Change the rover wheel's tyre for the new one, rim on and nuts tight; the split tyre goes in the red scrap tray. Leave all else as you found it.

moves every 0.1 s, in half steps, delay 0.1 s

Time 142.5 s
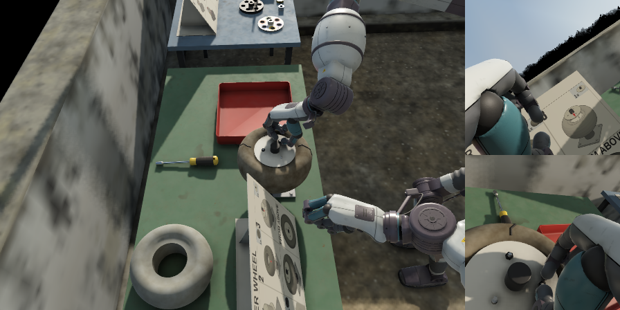C553 R528718427491599488431502572001t524543633i527574635m508554590e590630521 L541696346446583515580556478006t524461633i526423636m509445593e664639246

R504498492506606500500e459524389
R506504492506596498500m500500501e470506401
R500498494504558498500e482486432
R498496496
hold
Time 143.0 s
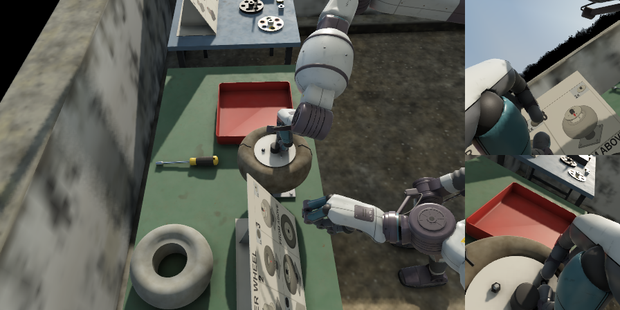C553 R529717426486599500500500600001t523543633i527574635m508554591e582631497 L541696346446583515580556478006t524461633i526423636m509445593e664638247

hold
R500500500t501502500i500499500m500500502e500490496
Rt501505500i500496501e500482492
Re500478490
Rt500504500i500495500
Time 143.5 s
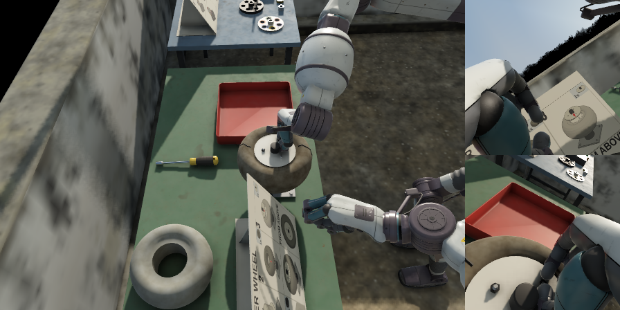C553 R529717426486599500499500600000t524545633i527572636m508554593e581629495 L541695346445582515580557478006t524461633i526423636m509445593e664638246

Rt500501499i500498499e500488494
R498500502500498500500t501502498i501497497m500500498
Ri501497498m500500496
Rt501504498
Rt501505498i500497499m500500496
